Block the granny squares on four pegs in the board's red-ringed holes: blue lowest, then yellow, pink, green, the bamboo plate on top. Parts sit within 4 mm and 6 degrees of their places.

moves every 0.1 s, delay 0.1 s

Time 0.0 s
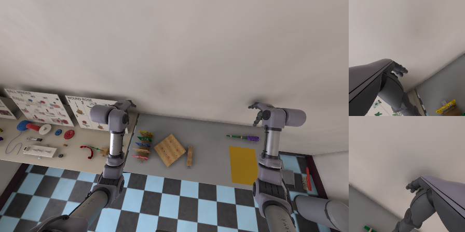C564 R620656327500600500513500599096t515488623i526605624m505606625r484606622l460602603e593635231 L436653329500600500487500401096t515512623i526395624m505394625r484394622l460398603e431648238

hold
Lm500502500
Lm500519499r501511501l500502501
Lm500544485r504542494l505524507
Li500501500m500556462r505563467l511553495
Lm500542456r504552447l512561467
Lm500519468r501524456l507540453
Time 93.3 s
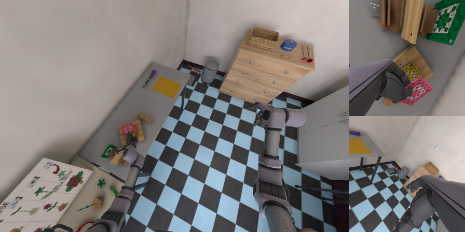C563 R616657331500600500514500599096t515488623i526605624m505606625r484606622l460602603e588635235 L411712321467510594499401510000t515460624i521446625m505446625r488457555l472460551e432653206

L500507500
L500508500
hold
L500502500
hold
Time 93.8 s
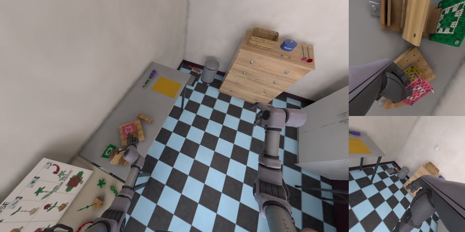C563 R616657331500600500514500599096t515488623i526605624m505606625r484606622l460602603e588635235 L411715320467510594499401511000t515460624i521446625m505446625r488457555l472460551e432653207

hold
L499503501496500499500
L499507501493500498500t505475488i499516493m500512494
L500507502491500497500
L500506500491500497500t503480492i499512495m500509496
L500503500490500496500t500493498i500504499m500503499
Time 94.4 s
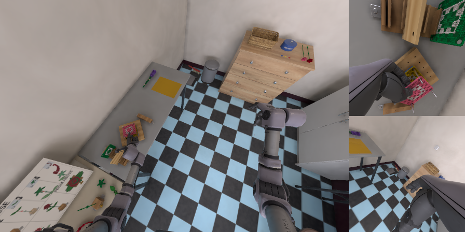C563 R616657331500600500514500599096t515488623i526605624m505606625r484606622l460602603e588635235 L410717321468517593498401517000t515460624i521446625m505446625r488457555l472460551e433653210

L500501500488500495500t499500500i500500499m500499500
L500501501485500494500t499501500i500500499
L500502501483500494500t500499499i500501499m500501499
L500502501482500494500i500501500m500501499
L500502501482500493500t500501499i500499500m500499499
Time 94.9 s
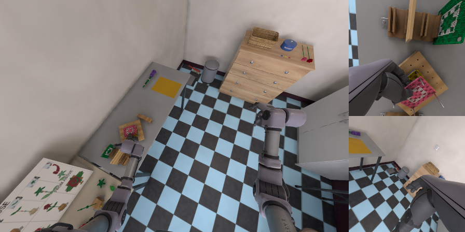C563 R616657331500600500514500599096t515488623i526605624m505606625r484606622l460602603e588635235 L411720321471543585489410542003t515462624i521444625m505444625r488457555l472460551e431654216

L500501500485499494500t500505500i501495500m500495499r500500501
L500500498488499496500t500508500i501492499m500493499r500502505l500501504
L502500496492500497500t500507501i501494500m500494500r500501505l501503505
L502501495t500503501m500497501r500501505l501502506
L502503493i500500501m500500501r500501506l500501505
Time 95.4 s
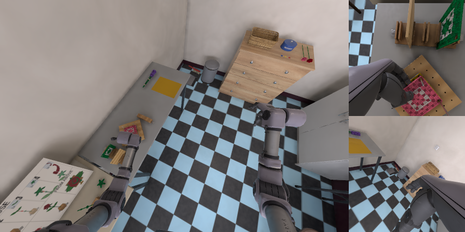C563 R616657331500600500514500599096t515488623i526605624m505606625r484606622l460602603e588635235 L411721319476565572481424562016t515469624i522437625m505438624r488459559l473461554e429653225

L503503490
L505498488i500501500l500500502
L506491484l500500501
L503482483499499499500r500500501
L498474485497496498500
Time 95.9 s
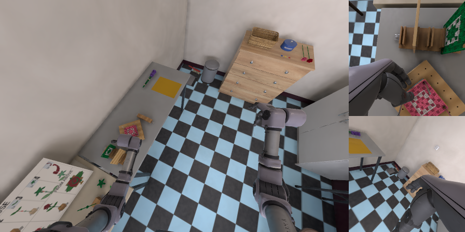C563 R616657331500600500514500599096t515488623i526605624m505606625r484606622l460602603e588635235 L413720314476565572481424563017t515469625i522437625m505437625r489460565l473462559e430653219

L489470489492490493500
L481468490486483487500
L473469491483480484500
L469471490482479484500
L465479487482480484500
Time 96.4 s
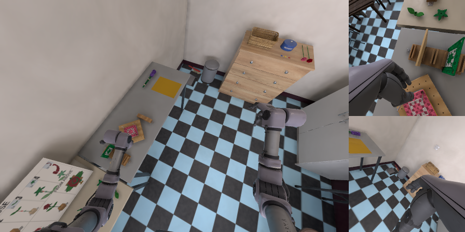C563 R616657331500600500514500599096t515488623i526605624m505606625r484606622l460602603e588635235 L408707307474578557460438567016t515469625i522437625m505438625r489460566l473462559e414650220

L461485485482480483500
L455492483482480483500
L453498482482480484500
L454502481483480485500
L459504483486482487500
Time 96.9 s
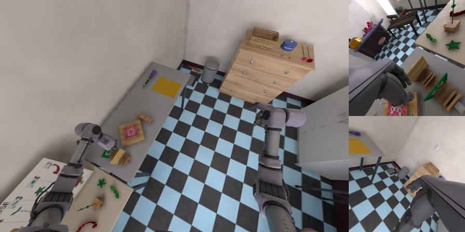C563 R616657331500600500514500599096t515488623i526605624m505606625r484606622l460602603e588635235 L386700296488598516421481558016t515469625i522437625m505438625r489460566l473462559e381633228

L472508489491488491500
L487511495496495496500
L497509498498499499500
hold
hold
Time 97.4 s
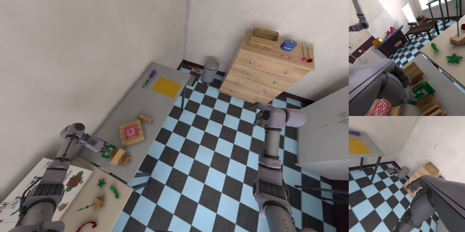C563 R616657331500600500514500599096t515488623i526605624m505606625r484606622l460602603e588635235 L374704291500600500410500543016t515469625i522437625m505438625r489460566l473462559e378628234

hold
hold
L500509500501499500500t500499500i500501500
L500518499t500498500m500502500
L500519500t500496499
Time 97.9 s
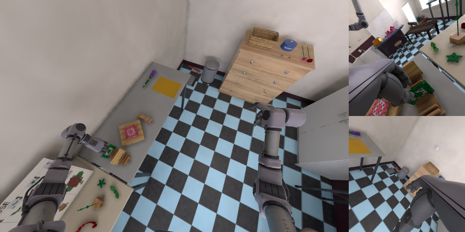C563 R616657331500600500514500599096t515488623i526605624m505606625r484606622l460602603e588635235 L374707290500600500410500543016t515469625i522438625m505438625r489460566l473462559e379629234

L500515501t501490497i500504499m500504498r500500498l500500499
L499508500t500497500i500503500m500502500r500500501l500500501
L500503499t500498500i500504500m500504500r500500501
Lt500500501i500503500m500503501r500500501l500500501
Lt500497500i500504500m500504500
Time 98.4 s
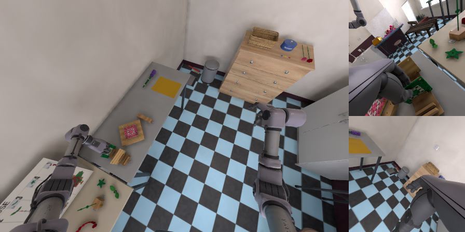C563 R616657331500600500514500599096t515488623i526605624m505606625r484606622l460602603e588635235 L374712290500600501410500543006t515463624i521442625m505442625r489460566l473462560e383631238

Li500504500m500505500
Lt500501500i500504500m500502500
Lt500496499i500502499m500502499
Lt502485494i500506497m500506496r500500498l500500498
Lt503475489i499510495m500510494r500500497
Lt504473488i499512495m500512494r500500497l500500497
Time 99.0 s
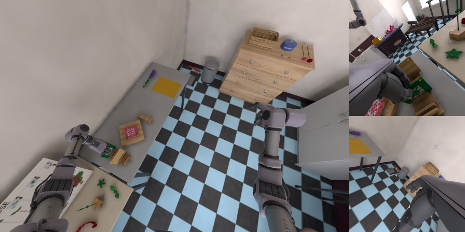C563 R616657331500600500514500599096t515488623i526605624m505606625r484606622l460602603e588635235 L374712290500600501410500543001t515461624i521445625m505445625r489460565l473462559e383631237

Lm500512494r500500497
Lr500500497l500500498
Li499513494r500500497l500500498
L500498500m500513493r500500497l500500498
L499489501
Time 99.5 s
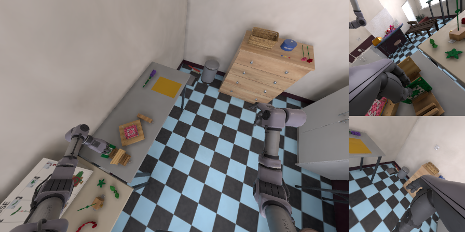C563 R616657331500600500514500599096t515488623i526605624m505606625r484606622l460602603e588635235 L374712290500600501410500543000t515460623i521445625m505445625r489460561l473462556e383631237

L499477500i499513495r500499497l500499498
L499464500
L499456500
L501448501t503476489i499514494r500499499l500499498
L503449502501500501500
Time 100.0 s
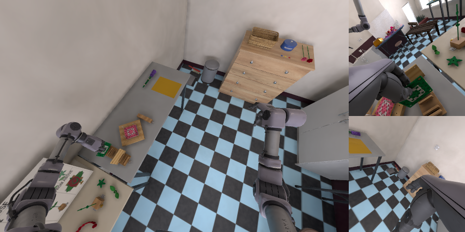C563 R616657331500600500514500599096t515488623i526605624m505606625r484606622l460602603e588635235 L374695291499600501410499543000t515459623i521445625m505446625r488459557l473461553e373624231

L511467507508505508500
L520489512515510515500r500499499l500499499
L528503514519513518500
L529507517521514520500
L528509518522514521500
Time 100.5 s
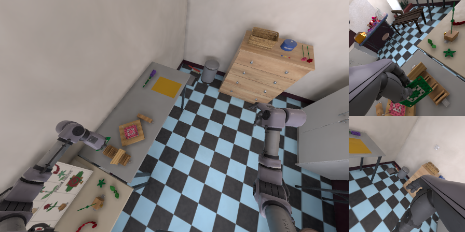C563 R616657331500600500514500599096t515488623i526605624m505606625r484606622l460602603e588635235 L382685297479595524421469552000t515459623i521445625m505446625r488457556l472460551e365615223

L527510518522513521500
L527511518522513522500
L526513519522513522500
L526515518521513522500
L525517517521513523500
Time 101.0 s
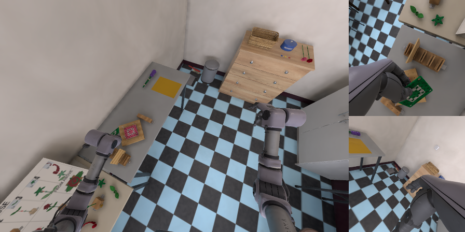C563 R616657331500600500514500599096t515488623i526605624m505606625r484606622l460602603e588635235 L395689308459564565453424545000t515459623i521445625m505446625r488457556l472460551e396644213

L525518517521513523500
L525520518521514523500
L522519517520513522500
L520518515518512519500
L516517510512509513500
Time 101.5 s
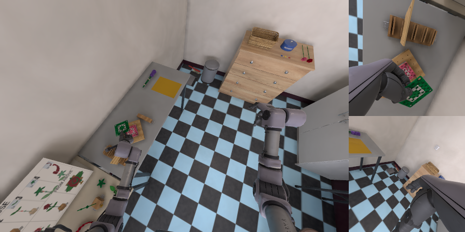C563 R616657331500600500514500599096t515488623i526605624m505606625r484606622l460602603e588635235 L407696319460518590496402518000t515459623i521445625m505446625r488457556l472460551e430653204

L510515505506505506500
L503509502502502502500
hold
L500502500500501500500
hold
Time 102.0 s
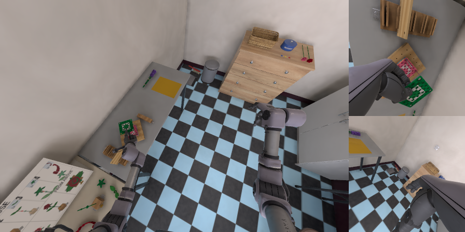C563 R616657331500600500514500599096t515488623i526605624m505606625r484606622l460602603e588635235 L411700321465507593506401509000t515459623i521445625m505446625r488457556l472460551e434653203

hold
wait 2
L500515498496499498500
L500528496493498496500
L500524497495498497500
L500513499
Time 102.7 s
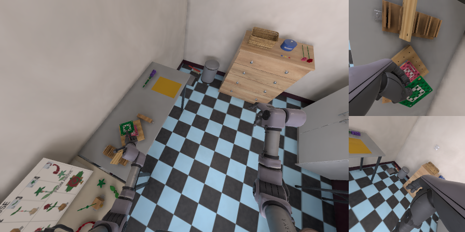C563 R616657331500600500514500599096t515488623i526605624m505606625r484606622l460602603e588635235 L411707320464512593503401514000t515459623i521445625m505446625r488457556l472460551e434653205

L499507500
L500505501
L500504501
L500503501
L499504501
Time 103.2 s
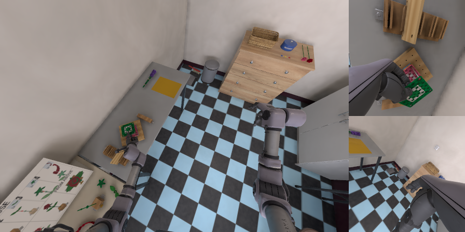C563 R616657331500600500514500599096t515488623i526605624m505606625r484606622l460602603e588635235 L411711320464514592502401516000t515459623i521445625m505446625r488457556l472460551e434653207

L499505501
L500507500
L500508500
L500506499
Lt503477489i499515493m500511494
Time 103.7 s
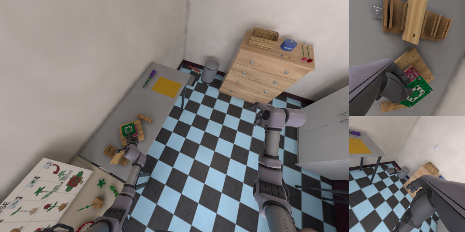C563 R616657331500600500514500599096t515488623i526605624m505606625r484606622l460602603e588635235 L410715320464514592502401516000t515459623i521445625m505446625r488457556l472460551e434653208

hold
hold
L500504501496500498500
L500507502493500497500
L500505503491500497500
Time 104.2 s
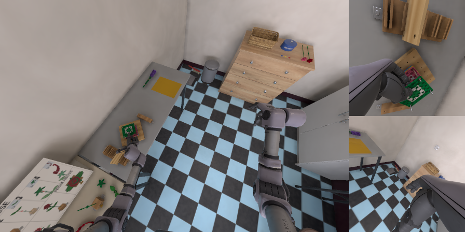C563 R616657331500600500514500599096t515488623i526605624m505606625r484606622l460602603e588635235 L410715320464515592502401516000t515460623i521445625m505446625r488457556l472460551e434653209

L500502502491500497500t502482493i499511496m500509496
L500500501491500496500t501494498i500504499m500503499
L500500500491500496500t500501500i500499500m500499500
L501500500490500496500
L501502499488500496500t500499499i500501499m500501499
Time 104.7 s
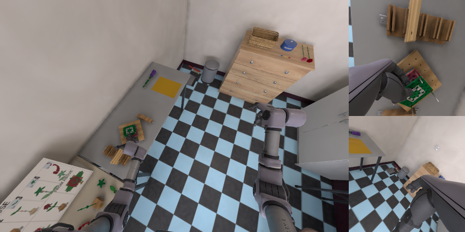C563 R616657331500600500514500599096t515488623i526605624m505606625r484606622l460602603e588635235 L410718321466533588495406533001t515461624i521444625m505445625r488457556l472460551e434654213

L501503499487500495500i500501500m500501500
L500503500488500495500t500501500i500499500m500499500
L500502499489499496500t500505500i501495500m500494500r500500501l500500501
L501500498491499497500t500507500i501493499m500493499r500501505l500501504
L502500496494500498500
